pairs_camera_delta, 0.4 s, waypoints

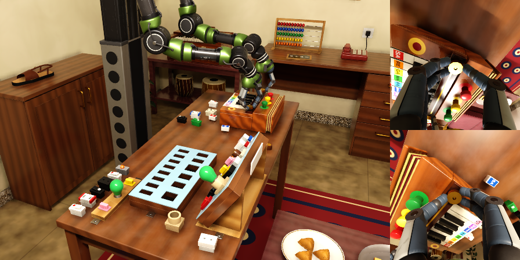R 246 -110 1525, -1 89 45, -94 15 -30, 21, tips 0 -22 146, 12 17 146, -12 17 146. L 341 -209 1719, -1 89 45, 100 5 -8, 22, tips 0 23 145, 12 -16 147, -12 -16 146. Base. Camera 1511, 0 -89 -45

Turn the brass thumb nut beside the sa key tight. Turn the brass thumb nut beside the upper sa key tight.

R: position x=+0 y=+0 z=+0 rotation rx=+0.1 ry=-49.7 rz=-24.9 grip=+12 thumb thumb_x=+0 thumb_y=-5 thumb_z=-1 index index_x=+0 index_y=+7 index_z=+0 middle middle_x=+0 middle_y=+7 middle_z=+0 | L: position x=-1 y=+0 z=+0 rotation rx=+0.7 ry=-49.4 rz=-25.1 grip=+13 thumb thumb_x=+0 thumb_y=+5 thumb_z=+0 index index_x=+0 index_y=-8 index_z=+0 middle middle_x=+0 middle_y=-7 middle_z=+0 | base forward=+0 left=+0 turn_left=+0.0
